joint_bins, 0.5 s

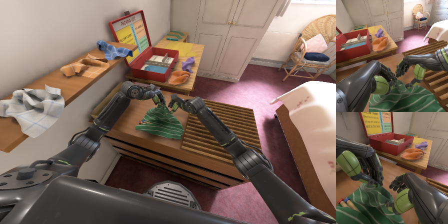R joints 44 8 -51 83 32 -57 54, 548 98 787, -7 53 -85, 99 15 2, 38, tips 15 22 124, 21 74 125, 4 75 125, -13 74 122, -27 76 109. L joints 32 31 -24 101 50 -71 33, 538 143 829, -5 -47 -88, -99 10 0, 0, tips 15 -48 122, 23 -54 125, 4 -52 124, -13 -49 122, -28 -50 109. Torso joints 345. Base. Head 12 50. Camera 98 17 1309, 63 13 -77, 21 -98 0

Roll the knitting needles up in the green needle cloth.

139 128 124 109 171 137 81 102 128 124 128 128 129 128 128 129 128 128 128 128 128 129 128 128 128 128 128 128 128 128 0 128 128 128 128 128 128 128 128 128 128 128 128 128 128 128 128 128 128 128 128 128
